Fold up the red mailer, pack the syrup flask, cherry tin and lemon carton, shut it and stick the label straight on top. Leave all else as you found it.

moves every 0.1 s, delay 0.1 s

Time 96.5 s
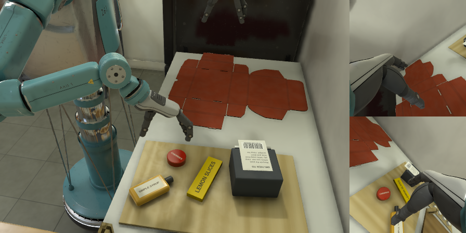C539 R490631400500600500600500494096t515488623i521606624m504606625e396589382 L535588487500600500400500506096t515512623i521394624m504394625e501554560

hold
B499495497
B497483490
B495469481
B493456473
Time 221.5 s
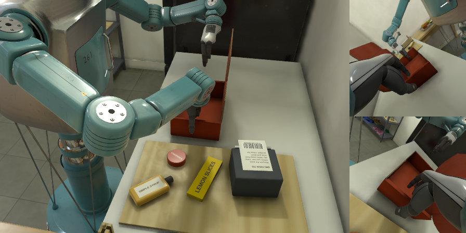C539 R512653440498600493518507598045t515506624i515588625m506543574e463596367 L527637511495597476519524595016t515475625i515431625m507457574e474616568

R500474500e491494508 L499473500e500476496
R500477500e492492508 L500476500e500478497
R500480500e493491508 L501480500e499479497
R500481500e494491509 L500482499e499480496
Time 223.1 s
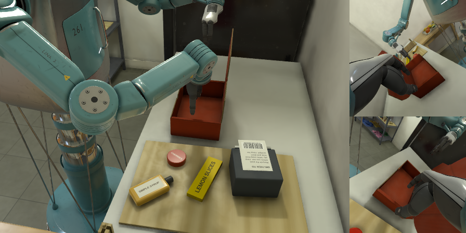C539 R511636440498600494518507598045t515506624i515588625m506543574e455591375 L527619511496597476519524595027t515481626i515423627m507457584e473597564

Lt500521496i505481496m498450524
Li503491498m502466506
Lm502484500
hold
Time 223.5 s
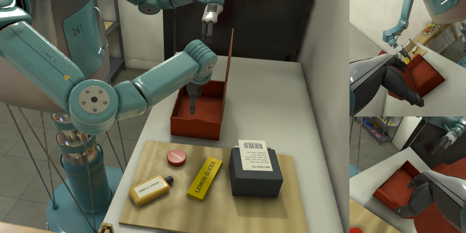C539 R511636440498600494518507598045t515506624i515588625m506543574e455591375 L527619511496597476519524595096t515511623i520396624m503402626e473597564

hold
Rt500499500i500501500m500500501
Rt500495501i501506501m500501514
Rt500489500i504509501m499512534
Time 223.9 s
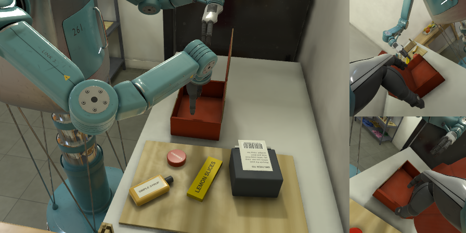C539 R511636440498600494518507598045t515506624i515589625m506543574e455591375 L527619511496597476519524595096t515512623i521394624m504394625e473597564

Rt500485499i505514499m498542546
Rt500487498i504509499m499555535
Ri503507499m499547517
Ri501503499m500527502
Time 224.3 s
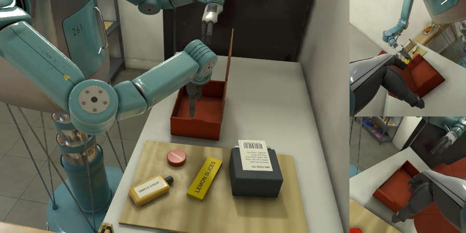C539 R511636440498600494518507598091t515490623i520603625m504588625e455591375 L527619511496597476519524595096t515512623i521394624m504394625e473597564

Rm500512500
hold
Ri500501500
hold
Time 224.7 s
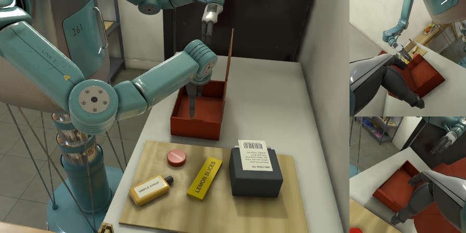C539 R511636440498600494518507598096t515488623i521605624m504606626e455591375 L527619511496597476519524595096t515512623i521394624m504394625e473597564

hold
R500500499500501500500t500502501i500496502
R498500497500507499500t500511502i500491502m500494500
R496501494500514499500t500510502i500488501m500488500
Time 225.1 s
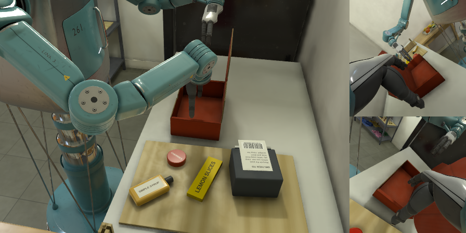C539 R511636440498600494518507598096t515488623i521605624m504606626e455591375 L527619511496597476519524595096t515512623i521394624m504394625e473597564

R495502491500520499500i500495500
R495502489501523499500t500503500i500497500m500496500
R494502489501524499500t500502500i500498500m500497500
R493502489500525499500t500503500
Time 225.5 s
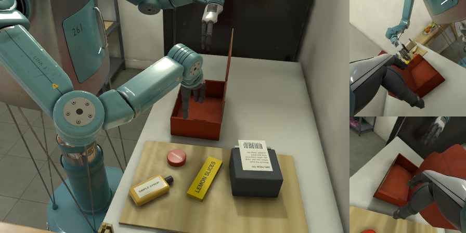C539 R510636436498600494544506590082t515498625i521595626m504595626e449593369 L527619511496597476519524595096t515512623i521394624m504394625e473597564

R493502490500525499500t500506501i500496501m500497500
R493502490501525499500t500500499i500500499m500499500
R494502489501525499500t500504500i500497500m500498500
R494502489501525499500t501514500i500491500m500495499
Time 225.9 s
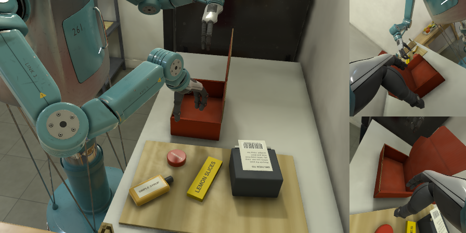C539 R506637431498600496577504564075t515502625i521592626m504593626e441597365 L527619511495597476519524595096t515512623i521394624m504394625e473597564

R493503489500525500500t500499500i500501500m500500499
R493502489500525500500m500502500
R493502490500525499500
R494502490500525499500
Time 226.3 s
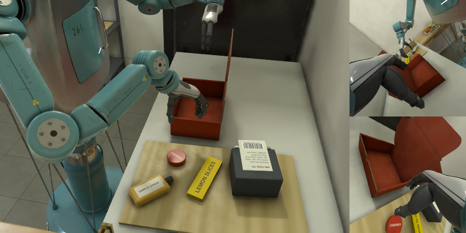C539 R503638426498600498595503532074t515503625i521591626m504592625e435601365 L527619511496597476519524595096t515512623i521394624m504394625e473597564

R494502489500525499500i500501500
R493502489500525499500
R493503489500524499500
R493503489500524499500
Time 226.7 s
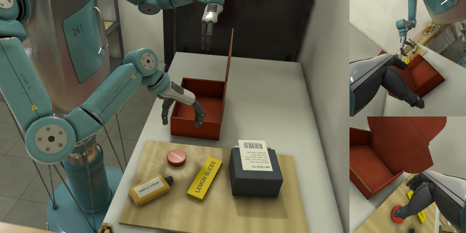C539 R500639422499600499600501495077t515501625i521593626m504593625e432606367 L527619511496597476519524595096t515512623i521394624m504394625e473597564

R493503487500525499500e496508508
R491504484500525500500
R487506475500525500500
R483508465500524500500
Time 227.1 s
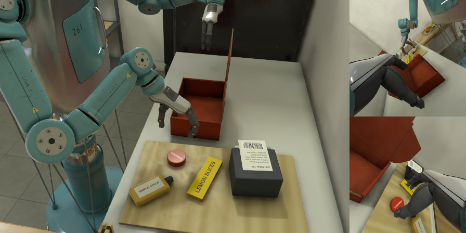C539 R498640417499600500593500463077t515501625i521593626m504593625e429610371 L527619511496597476519524595096t515512623i521394624m504394625e473597564

R480510457500523500500
R478511454500523500500e473498483
R477512453499522500500e473495482
R478511454499522500500e474494484
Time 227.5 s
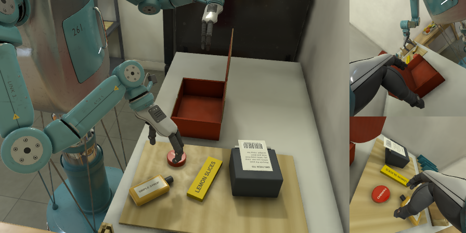C539 R488645397500600500571500430077t515501625i521593626m504593625e419611366 L527619511496597476519524595096t515512623i521394624m504394625e473597564

R481510459500519500500
R485508467500515500500
R491505481499509501500
hold
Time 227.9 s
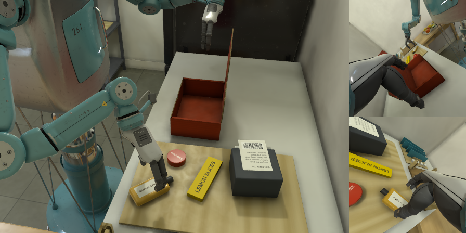C539 R481648382500600500552500415077t515501625i521593626m504593625e409608360 L527619511496597476519524595096t515512623i521394624m504394625e472597564

hold
hold
hold
hold
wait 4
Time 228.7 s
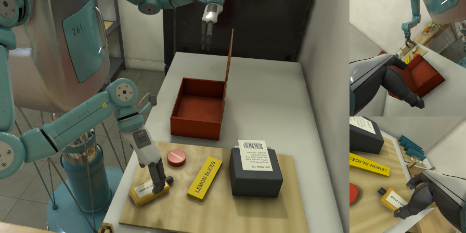C539 R480649380499600500550500413077t515501625i521593626m504593625e408608360 L527619511496597476519524595096t515512623i521394624m504394625e473597564

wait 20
R500501500
R500508500
R499516501
R499521501
R499522501
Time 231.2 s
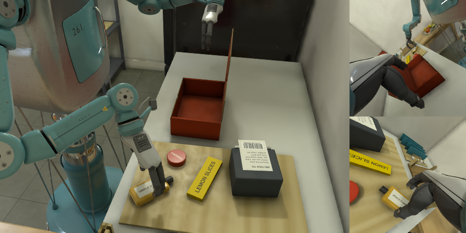C539 R480653381499600499550500413077t515501625i521593626m504593625e407609361 L527619511496597476519524595096t515512623i521394624m504394625e473597564

R500520501
R500518501
R500511500
hold
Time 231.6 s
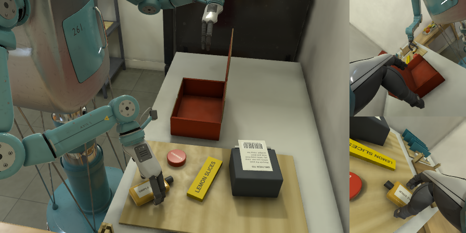C539 R480662381499600499550500413077t515501625i521593626m504593625e406611363 L527619511496597476519524595096t515512623i521394624m504394625e473597564

hold
Rt500501500i500498500m500497500
Rt500503500i500496500m500495500
Ri500496500m500495500
Rt500503500i500496500m500495500
Rt500503500i500496500m500495500
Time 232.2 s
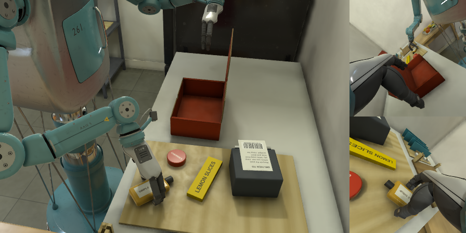C539 R480662381499600500550500413072t515503625i521590626m504589625e406611363 L527619511496597476519524595096t515512623i521394624m504394625e473597564

Rt500503500i500496500m500495500
Rt500503500i500496500m500495500
Rt500503500i500496500m500495500
Rt500503500i500496500m500495500
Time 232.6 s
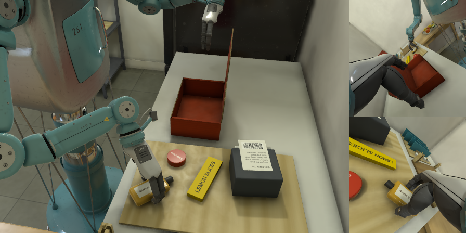C539 R480662381499600500550500413062t515506625i521585626m504583625e406611363 L527619511496597476519524595096t515512623i521394624m504394625e473597564

Rt500504500i500495500m500495500
Ri500495500m500499500
Rt500504500i500495500m500501500
Rt500499500i500495500
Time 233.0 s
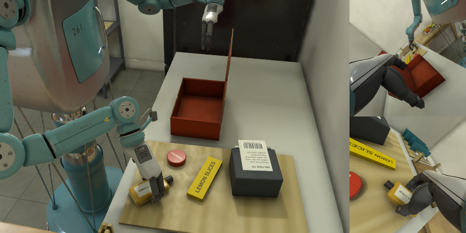C539 R480662381499600500550500413054t515510625i521579626m504578626e406611363 L527619511496597476519524595096t515512623i521394624m504394625e473597564

Rt500501500i500498500m500498500
Rt500508499i500495499m500496499
Rt501515499i500492499m500494499
Rt501517498i500491498
Rt501517498i500489498m500493499
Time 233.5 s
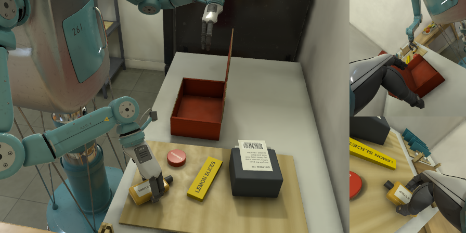C539 R480662381499600500550500413050t515512624i521576625m504577625e406611363 L527619511496597476519524595096t515512623i521394624m504394625e473597564

Rt501517498
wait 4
R500499500
hold
hold
hold
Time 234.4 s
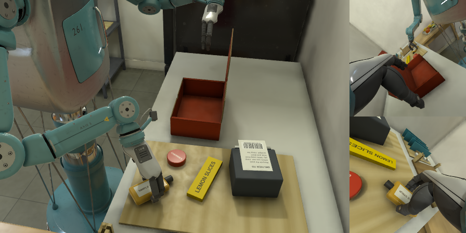C539 R480662381499600500550500413050t515512624i521576625m504577625e406611363 L527619511496597476519524595096t515512623i521394624m504394625e473597564

R500484500e503495494
R500469501e506493491
R503459505500497500500
R507458513500493500500
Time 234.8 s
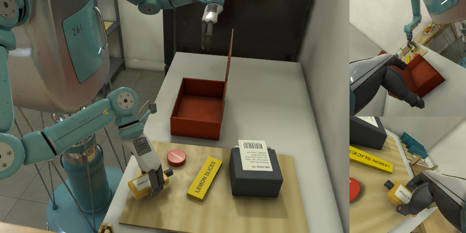C539 R480655381499600500550500413050t515512624i521576625m504577626e407609361 L527619511496597476519524595096t515512623i521394624m504394625e473597564

R513467527500487500500
R519480540500482500500
R523490548500478500500e530504516
R524494550500477500500e530503517
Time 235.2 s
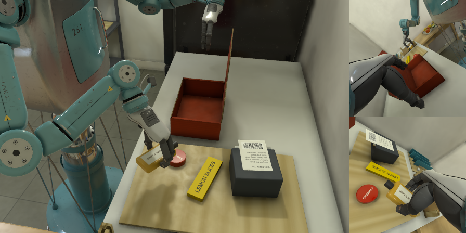C539 R485641392500600499565500424050t515512624i521576625m504577626e416610363 L527619511496597476519524595096t515512623i521394624m504394625e473597564

R523496549500478500500e529503520
R522497548501481500500e527503522
R521498547501483500500e526502524
R520498546501485500500e526501526
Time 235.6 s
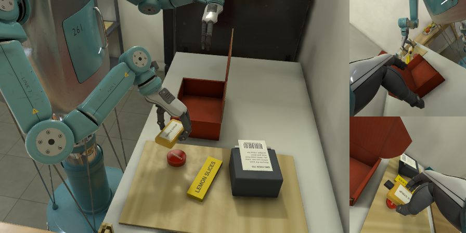C539 R496640415500600499587500451050t515512624i521576625m504577626e428611372 L527619511496597476519524595096t515512623i521394624m504394625e473597564

R519499544500488500500e525501527
R519499544500490500500e523500529
R518499543500492500500e521498530
R517499543501492499500e520497530
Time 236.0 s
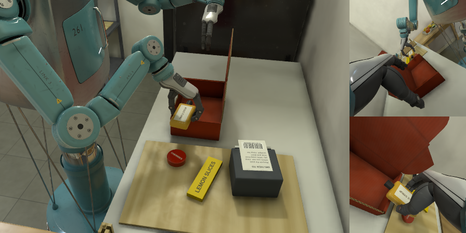C539 R505639434499600499594500466050t515512624i521576625m504577626e439611384 L527619511496597476519524595096t515512623i521394624m504394625e473597564

R517499543501492499500e519496530
R517499543501492500500e518494531
R517499543500493500500e517492532
R517500542500493499500e515491532
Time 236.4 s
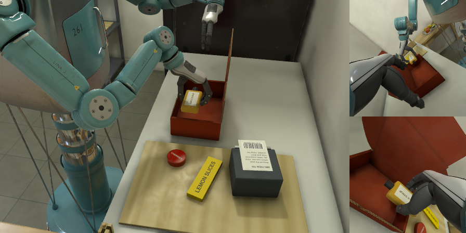C539 R511639451499600499597500476050t515512624i521576625m504577626e448609397 L527619511495597476519524595096t515512623i521394624m504394625e473597564

R516504540500493499500e514489528
R514510536501493500500e516485522
R510518525501495500500e514486511
R506526513e510489503
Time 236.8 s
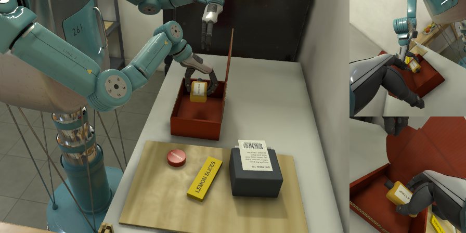C539 R518641468500600499599500487050t515512624i521576625m504577626e455604410 L527619511496597476519524595096t515512623i521394624m504394625e473597564

R502530504e507492498
R500530500e505493497
R499528499e503495499
R500525500e502497501
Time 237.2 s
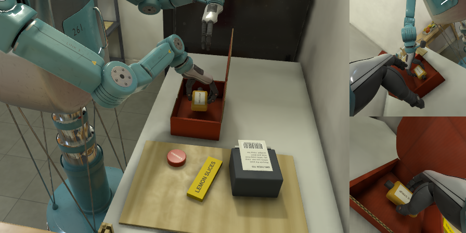C539 R520655472500600499599500488050t515512624i521576625m504577626e459600411 L527619511496597476519524595096t515512623i521394624m504394625e473597564

R500517500500499500500e501500502
R500509499e500501501
R500505500
R500505500
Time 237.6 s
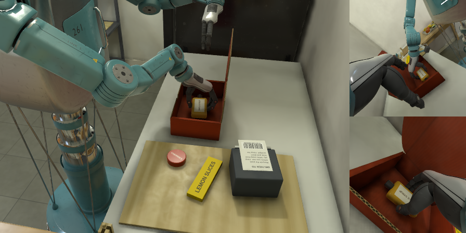C539 R520662471500600499599500489050t515512624i521576625m504577626e459599412 L527619511495597476519524595096t515512623i521394624m504394625e473597564

hold
hold
hold
R500500500t500513499i499492499m500495499
Rt500504500i500497500m500498500
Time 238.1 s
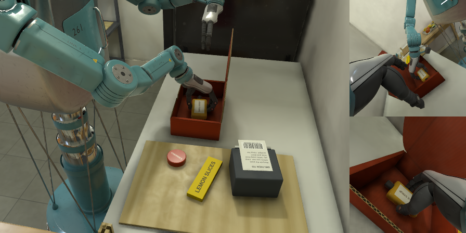C539 R520663471500600499599500489050t515512624i521576625m504577626e459600412 L527619511496597476519524595096t515512623i521394624m504394625e473597564

Rt500499500i500501500m500501500
Rt500499500i500501500m500501500
Rt500499500i500502500m500502500
Rt500498500i500502500m500503500
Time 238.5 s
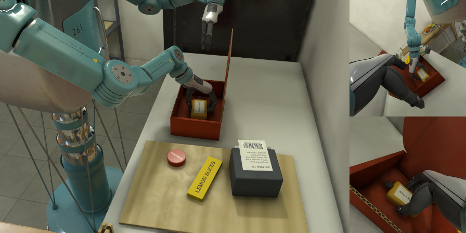C539 R520663471500600499599500489054t515509625i521578625m504578626e459600412 L527619511496597476519524595096t515512623i521394624m504394625e473597564

Rt500495500i500507500m500507500
Rt500493500i500510500m500510500
Rt500496500
Rt500499500
